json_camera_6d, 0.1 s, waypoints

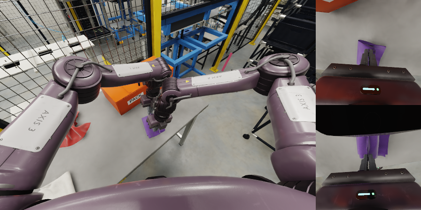R -13 126 623, -22 62 76, 88 -21 42, 3. L -46 41 675, -15 72 68, 89 -20 40, 3. Base. Head -6 53. Camera 627, 0 -60 -80
{"right": {"position": [-0.013, 0.126, 0.623], "rotation": [-0.415, -0.761, 0.500, 0.884, -0.206, 0.420], "gripper": 0.003}, "left": {"position": [-0.046, 0.041, 0.675], "rotation": [-0.424, -0.665, 0.615, 0.893, -0.196, 0.404], "gripper": 0.003}, "base": [0.000, 0.000, 0.000], "head": [-0.099, 0.919]}

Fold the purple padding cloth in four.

{"right": {"position": [0.000, 0.131, 0.636], "rotation": [-0.420, -0.757, 0.501, 0.882, -0.210, 0.422], "gripper": 0.000}, "left": {"position": [-0.030, 0.044, 0.692], "rotation": [-0.442, -0.664, 0.603, 0.890, -0.240, 0.388], "gripper": 0.000}, "base": [0.000, 0.000, 0.000], "head": [-0.090, 0.918]}
